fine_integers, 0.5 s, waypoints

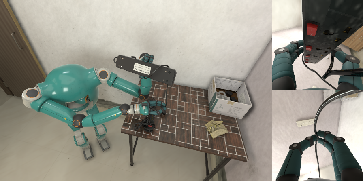R 558 432 285, 49 87 7, -87 49 6, 0, tips 0 -9 146, 12 7 147, -12 7 148. L 492 328 562, 79 -53 32, 7 -44 -90, 63, tips 0 39 145, 12 -40 146, -12 -43 146. Camera 977 -9 972, -63 37 -68, 51 86 0
55816,43218,28546,-7514,13812,8922,0,0,-946,14618,1152,658,14698,-1151,658,14760,49237,32817,56163,-9604,12504,-20876,6319,0,3884,14487,1151,-3963,14642,-1152,-4326,14617

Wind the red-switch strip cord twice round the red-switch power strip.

55814,43115,28613,-7708,14295,8409,0,0,2106,12737,1151,-1676,13390,-1152,-1851,13358,48159,34438,54615,-8574,14712,-17799,4863,0,806,13665,1151,-1597,14138,-1152,-1597,14229
